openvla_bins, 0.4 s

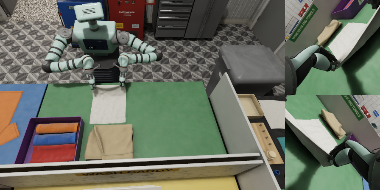R -369 -59 1305, -5 61 79, 20 78 -59, 0, tips 14 35 103, 18 46 105, 3 47 104. L -157 -77 1328, -5 61 79, 1 -79 61, 0, tips 14 -35 103, 18 -47 106, 4 -44 105. Base. Camera 1953, 5 -58 -81

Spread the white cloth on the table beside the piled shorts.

129 146 124 149 128 129 0 128 128 128 128 128 128 128 128 128 130 147 117 146 128 129 0 128 128 128 128 128 128 128 128 128 128 128 128
